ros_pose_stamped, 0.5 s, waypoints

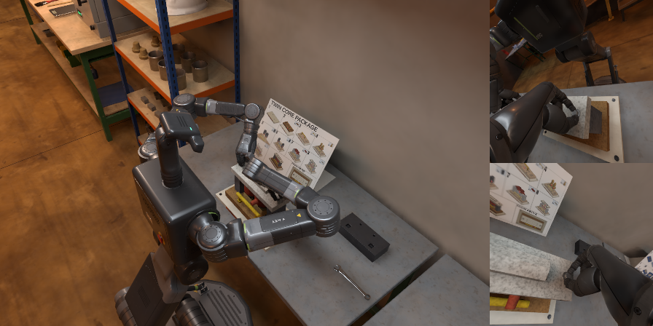R 372 -76 1058, 0 -1 -100, 97 -24 0, 1, tips 14 36 124, 16 59 124, 6 45 63, -10 43 56, -22 42 51. L 365 162 1060, 0 -1 -100, 81 58 0, 1, tips 15 -36 124, 16 -59 126, 6 -46 63, -10 -42 56, -22 -41 51. Base. Camera -286 -828 2185, 40 60 -69, 83 -56 0
right_pose: {position: {x: 0.3719, y: -0.0756, z: 1.0585}, orientation: {x: 0.788, y: 0.615, z: -0.003, w: 0.002}}
right_gripper: {position: 0.0012}
right_thumb: {thumb_x: 0.0139, thumb_y: 0.0358, thumb_z: 0.1242}
right_index: {index_x: 0.0159, index_y: 0.0593, index_z: 0.1244}
right_middle: {middle_x: 0.0064, middle_y: 0.0447, middle_z: 0.0631}
right_ring: {ring_x: -0.0097, ring_y: 0.0429, ring_z: 0.0563}
right_little: {little_x: -0.0218, little_y: 0.0419, little_z: 0.0512}
left_pose: {position: {x: 0.3651, y: 0.1616, z: 1.0599}, orientation: {x: 0.457, y: 0.890, z: -0.002, w: 0.002}}
left_gripper: {position: 0.0014}
left_thumb: {thumb_x: 0.0148, thumb_y: -0.0359, thumb_z: 0.1238}
left_index: {index_x: 0.0157, index_y: -0.0589, index_z: 0.1256}
left_middle: {middle_x: 0.0064, middle_y: -0.0456, middle_z: 0.0630}
left_ring: {ring_x: -0.0097, ring_y: -0.0425, ring_z: 0.0562}
left_little: {little_x: -0.0216, little_y: -0.0414, little_z: 0.0510}
base: {forward: 0.0000, left: 0.0000, turn_left: 0.000}

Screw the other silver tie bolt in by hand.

right_pose: {position: {x: 0.3742, y: -0.0744, z: 1.0573}, orientation: {x: 0.788, y: 0.615, z: -0.001, w: 0.002}}
right_gripper: {position: 0.0065}
right_thumb: {thumb_x: 0.0143, thumb_y: 0.0325, thumb_z: 0.1247}
right_index: {index_x: 0.0149, index_y: 0.0632, index_z: 0.1245}
right_middle: {middle_x: 0.0063, middle_y: 0.0437, middle_z: 0.0643}
right_ring: {ring_x: -0.0098, ring_y: 0.0430, ring_z: 0.0562}
right_little: {little_x: -0.0211, little_y: 0.0412, little_z: 0.0517}
left_pose: {position: {x: 0.3650, y: 0.1637, z: 1.0578}, orientation: {x: 0.454, y: 0.891, z: 0.001, w: 0.001}}
left_gripper: {position: 0.0067}
left_thumb: {thumb_x: 0.0153, thumb_y: -0.0315, thumb_z: 0.1241}
left_index: {index_x: 0.0155, index_y: -0.0627, index_z: 0.1259}
left_middle: {middle_x: 0.0063, middle_y: -0.0455, middle_z: 0.0629}
left_ring: {ring_x: -0.0100, ring_y: -0.0411, ring_z: 0.0576}
left_little: {little_x: -0.0213, little_y: -0.0414, little_z: 0.0510}
base: {forward: 0.0001, left: -0.0001, turn_left: 0.000}
